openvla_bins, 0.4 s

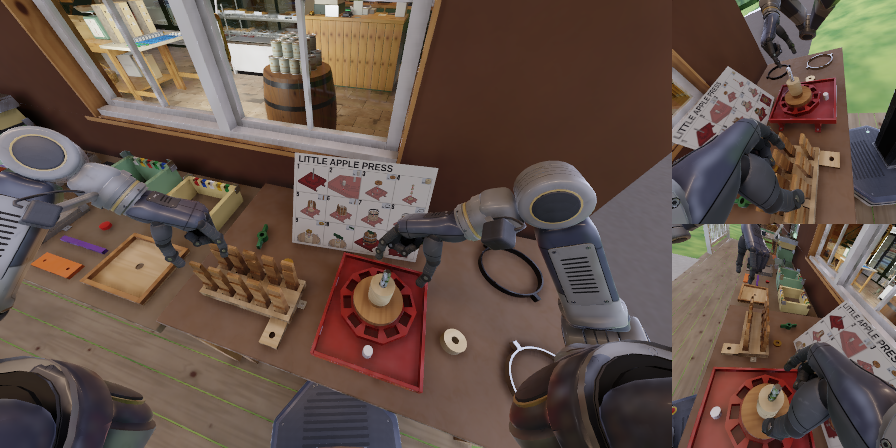R 120 80 424, -23 81 54, -75 -49 43, 50, tips 15 2 124, 15 90 126, 6 44 74, -10 41 64, -21 39 59. L -257 62 429, 6 81 58, -96 21 -19, 42, tips 15 -8 124, 15 -86 126, 6 -43 74, -10 -40 66, -22 -39 60. Base. Camera 641, 0 -65 -76

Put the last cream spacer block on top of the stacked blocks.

173 146 120 138 81 66 131 128 128 128 128 128 128 128 128 128 128 127 130 128 128 128 128 128 128 128 128 128 111 128 128 128 128 128 128 128 128 128 128 128 128 128 128 128 128 128 128
